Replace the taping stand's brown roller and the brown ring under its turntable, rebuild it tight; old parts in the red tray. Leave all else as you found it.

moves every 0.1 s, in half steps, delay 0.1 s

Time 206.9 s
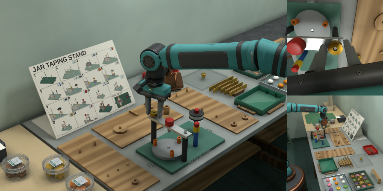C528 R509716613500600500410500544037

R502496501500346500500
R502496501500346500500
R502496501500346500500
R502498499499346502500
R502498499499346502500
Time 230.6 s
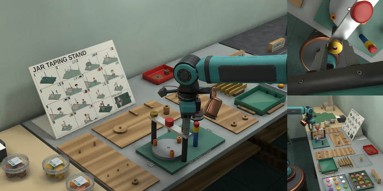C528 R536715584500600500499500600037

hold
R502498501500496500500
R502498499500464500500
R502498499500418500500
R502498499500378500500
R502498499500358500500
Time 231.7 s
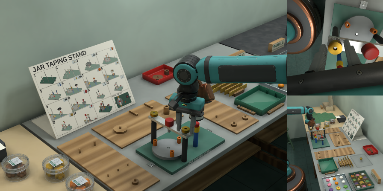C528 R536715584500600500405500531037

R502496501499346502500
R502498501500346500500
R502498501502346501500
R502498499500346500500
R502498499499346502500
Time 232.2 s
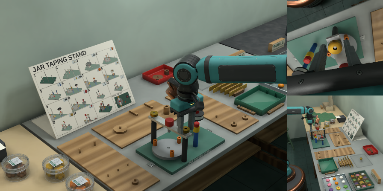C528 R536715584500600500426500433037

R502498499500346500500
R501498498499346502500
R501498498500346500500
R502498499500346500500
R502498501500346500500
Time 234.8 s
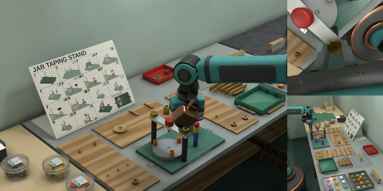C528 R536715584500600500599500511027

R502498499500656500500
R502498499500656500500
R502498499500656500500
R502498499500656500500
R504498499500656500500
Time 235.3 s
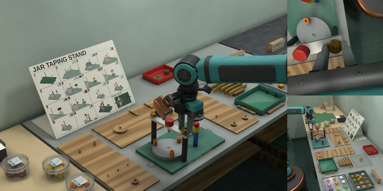C528 R536715584500600500559500419027

R504498499500656500500
R504498499500656500500
R504498499500656500500
R505498497500656500500
R503498497500656500500
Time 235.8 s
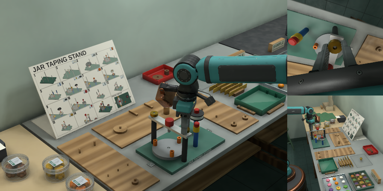C528 R536715585500600500460500409027

R503498497500656500500
R503498497500656500500
R503498497500656500500
R503498497500656500500
R503498497500654500500
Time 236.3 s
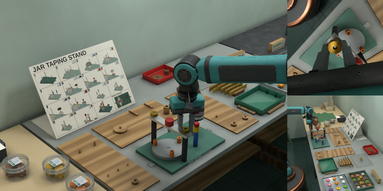C528 R536715585500600500401500490027

R503498497500654500500
R501498496500656500500
R501498496500656500500
R501498496500656500500
R501498496500652500500
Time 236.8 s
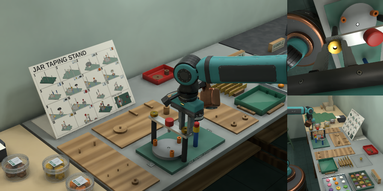C528 R536715585500600500433500574027

R501498496500618500500
R501498498500572500500
R501498498500534500500
hold
hold
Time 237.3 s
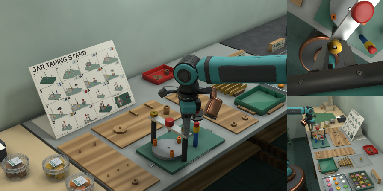C528 R536715585500600500499500600027

hold
R501498498500500500510
hold
hold
hold
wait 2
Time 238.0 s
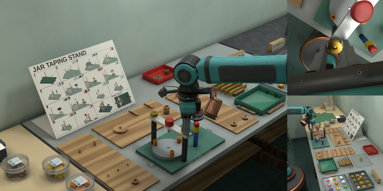C528 R536715584500600500500500600037

R502498499500498500500
R502498499500464500500
R501498498500418500500
R501498498500378500500
R500498500500356500500
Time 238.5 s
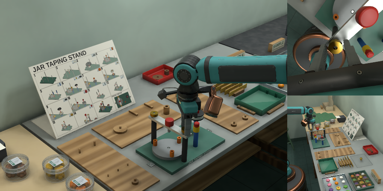C528 R536715584500600500476500597037

R502498501499348502500
R502498499499346502500
R502498499499346502500
R502498499502346501500
R502498499502346501500
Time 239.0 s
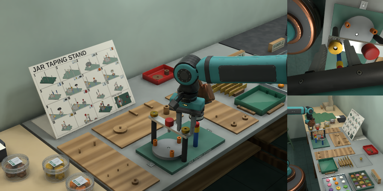C528 R536715584500600500405500530037

R501498498502346501500
R501498498500346500500
R500498500500346500500
R502498501500346500500
R502498499500346500500
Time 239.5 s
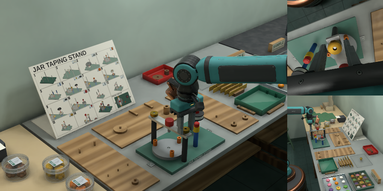C528 R536715584500600500426500432037

R502498499500346500500
R502498499500346500500
R502498501499346502500
R502498501498346499500
R502498499498346499500
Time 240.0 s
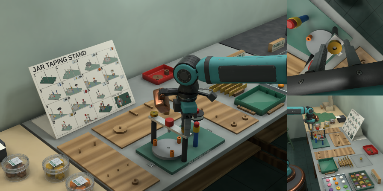C528 R536715584500600500511500401037

R502498499500346500500
R502498499500346500500
R502498499500346500500
R500498500500346500500
R500498500500346500500
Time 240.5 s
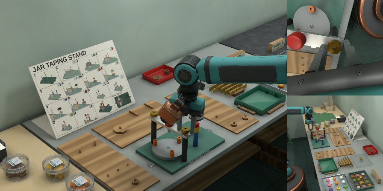C528 R536715584500600500592500460037

R500498500500346500500
R502498499500350500500
R502498499500384500500
R502498499501428498500
hold
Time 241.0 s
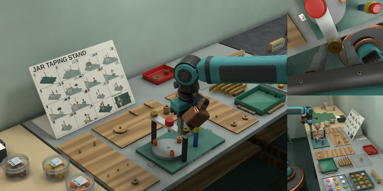C528 R536715584500600500580500561037

R500498500500490500463
R500498500500498500500
hold
hold
R501498498500504500500
R501498498500538500500
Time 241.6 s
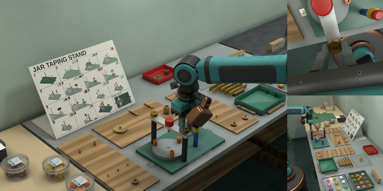C528 R536715584500600500574500567027

R501498498500584500500
R502498499500622500500
R502498499500642500500
R502498499500650500500
R502498499500654500500
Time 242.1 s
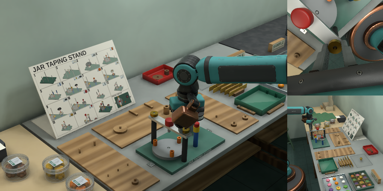C528 R536715584501600500599499510027

R502498499500654500500
R502498499500654500500
R502498499500654500500
R502498499500654500500
R502498499500654500500
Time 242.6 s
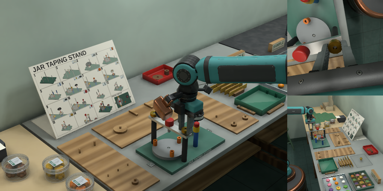C528 R536715584500600500567499426027

R502498499500654500500
R504498499500654500500
R504498499500654500500
R503498497500654500500
R503498497500654500500
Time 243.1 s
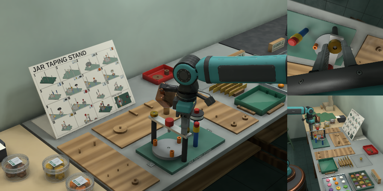C528 R536715585500600499459499409027

R503498497500656500500
R503498497500656500500
R503498497500654500500
R503498497500654500500
R503498497500654500500
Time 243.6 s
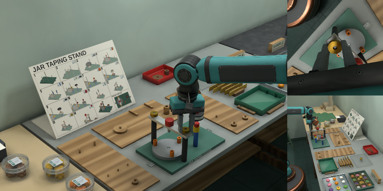C528 R536715585500600500401499490027

R503498497500654500500
R501498496500654500500
R501498496500654500500
R501498496500654500500
R501498496500652500500
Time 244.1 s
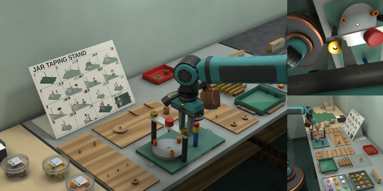C528 R536715585500600500441499581027

R501498496500616500500
R501498498500572500500
hold
hold
hold
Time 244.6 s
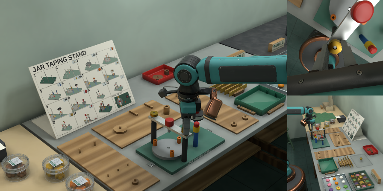C528 R536716585500600501500499600027

hold
R501498498500498500510
hold
hold
hold
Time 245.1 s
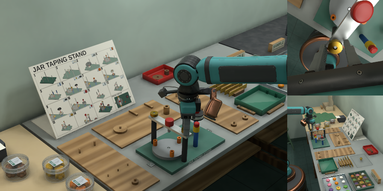C528 R536716584500600501500499600037

R502498499500498500500
R502498499500462500500
R502498499500418500500
R501498498500378500500
R501498498500356500500
R500498500500348500500
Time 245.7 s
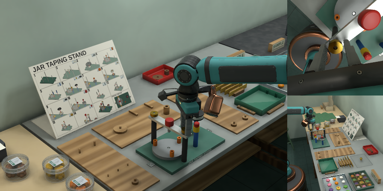C528 R536716584500600500467500594037

R502498501500346500500
R502498501500346500500
R502498499500346500500
R502498499500346500500
R502498499500346500500
